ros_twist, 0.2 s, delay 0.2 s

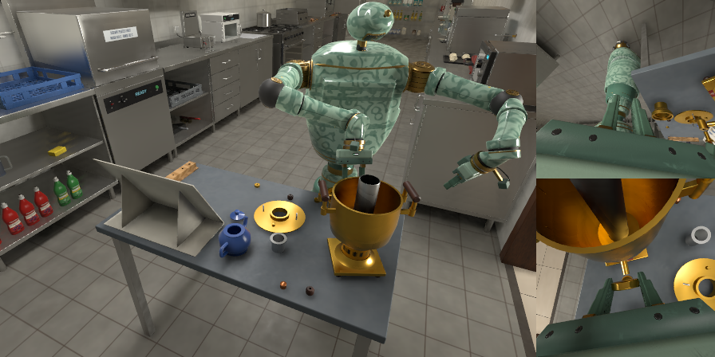R 474 -40 211, 43 3 -90, 5 -100 -1, 42. L 433 300 206, -43 -27 -86, 54 -84 -1, 21. Base. Camera 1390 -265 788, -85 -6 -52, -7 100 0

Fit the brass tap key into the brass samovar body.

right_twist: {linear: {x: -0.001, y: 0.000, z: -0.002}, angular: {x: 0.00, y: 0.00, z: -0.02}}
right_gripper: {position: 0.032}
left_twist: {linear: {x: 0.000, y: 0.000, z: 0.000}, angular: {x: 0.00, y: 0.00, z: 0.00}}
left_gripper: {position: 0.021}
cmd_vel: {linear: {x: 0.000, y: 0.000}, angular: {z: 0.00}}
